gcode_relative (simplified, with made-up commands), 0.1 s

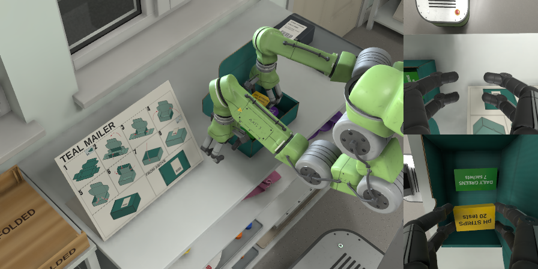R 529 -7 116, -1 0 -100, 100 6 -1, 67, tips 18 -37 146, 18 46 147, -18 48 147, -18 -32 146. L 454 253 139, 0 0 -100, 0 100 0, 37, tips 18 27 131, 18 -26 131, -18 -26 131, -18 27 131. Base. Camera -213 980 1370, 47 -45 -76, -69 -72 0

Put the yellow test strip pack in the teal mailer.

T1 G91 G1 X0.3 Y0.3 Z-21.4 A0.0 B0.0 C0.0 S52.3
T2 G91 G1 X0.0 Y0.0 Z0.0 A0.0 B0.0 C0.0 S37.2
